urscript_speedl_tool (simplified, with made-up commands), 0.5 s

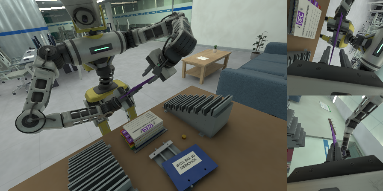R -54 301 553, 87 -45 20, -49 -75 45, 1. L -7 233 503, -56 69 46, -52 -72 46, 30. Base. Camera 544, -6 54 84, 99 11 0

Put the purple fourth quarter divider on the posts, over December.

right: speedl(in_tool([0.052, -0.060, -0.086, 0.46, -0.17, 0.40]), a=5)
right: rq_move(255)
left: speedl(in_tool([0.016, -0.039, 0.057, 0.17, 0.12, 0.07]), a=5)
left: rq_move(192)
set_base([0.000, 0.000, 0.000])
